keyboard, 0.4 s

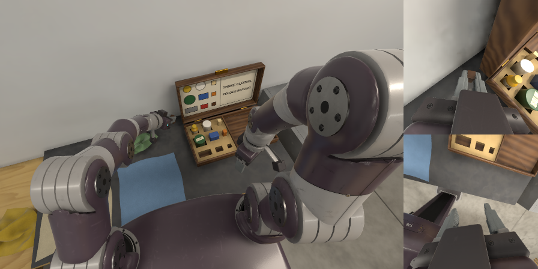R 146 578 267, 0 100 1, 72 -1 70, 61. L -151 758 580, 37 67 64, 86 1 -51, 17. Base. Head -14 57. Camera 834, 0 84 54, 100 0 0

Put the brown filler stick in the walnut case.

L> d14 r37 s46 e6 x5
